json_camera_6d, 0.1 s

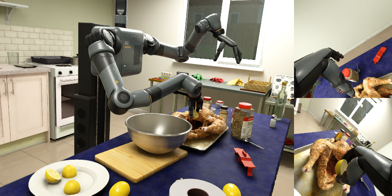R 247 83 1301, 2 92 39, 45 -36 82, 45, tips 17 16 123, 26 77 124, 6 78 125, -14 42 57. L 423 -201 1296, -7 97 22, -90 -15 41, 96, tips 17 13 122, 29 -106 123, 6 -107 125, -18 -107 121. Base. Camera 509, 6 -97 -22
{"right": {"position": [0.247, 0.083, 1.301], "rotation": [-0.894, -0.160, 0.419, 0.448, -0.359, 0.819], "gripper": 0.045, "thumb": [0.017, 0.016, 0.123], "index": [0.026, 0.077, 0.124], "middle": [0.006, 0.078, 0.125], "ring": [-0.014, 0.042, 0.057]}, "left": {"position": [0.423, -0.201, 1.296], "rotation": [-0.429, 0.173, -0.887, -0.901, -0.153, 0.406], "gripper": 0.096, "thumb": [0.017, 0.013, 0.122], "index": [0.029, -0.106, 0.123], "middle": [0.006, -0.107, 0.125], "ring": [-0.018, -0.107, 0.121]}, "base": [0.000, 0.000, 0.000]}

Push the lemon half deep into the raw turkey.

{"right": {"position": [0.248, 0.089, 1.304], "rotation": [-0.899, -0.148, 0.413, 0.438, -0.360, 0.824], "gripper": 0.030, "thumb": [0.018, 0.026, 0.122], "index": [0.027, 0.074, 0.125], "middle": [0.006, 0.070, 0.123], "ring": [-0.013, 0.043, 0.056]}, "left": {"position": [0.423, -0.201, 1.295], "rotation": [-0.429, 0.173, -0.887, -0.901, -0.153, 0.406], "gripper": 0.096, "thumb": [0.017, 0.013, 0.122], "index": [0.029, -0.106, 0.123], "middle": [0.006, -0.107, 0.125], "ring": [-0.018, -0.107, 0.121]}, "base": [0.000, 0.000, 0.000]}
